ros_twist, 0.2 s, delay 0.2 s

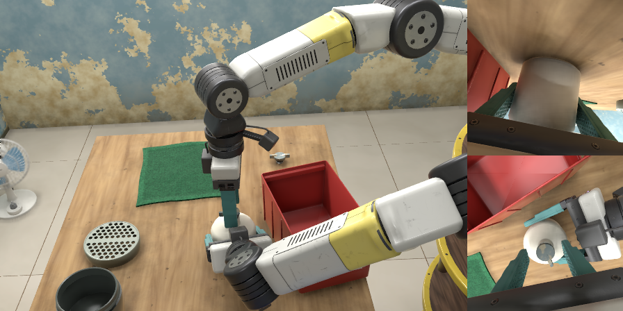R 765 81 130, -1 0 -100, 5 100 0, 58. L 768 71 45, 15 -85 -50, 98 17 0, 89. Camera 723 835 797, 3 -81 -58, -100 0 -6

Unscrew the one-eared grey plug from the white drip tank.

right_twist: {linear: {x: -0.001, y: -0.002, z: 0.001}, angular: {x: 0.03, y: -0.01, z: -1.98}}
right_gripper: {position: 0.058}
left_twist: {linear: {x: 0.000, y: 0.000, z: 0.000}, angular: {x: 0.00, y: 0.00, z: 0.00}}
left_gripper: {position: 0.083}
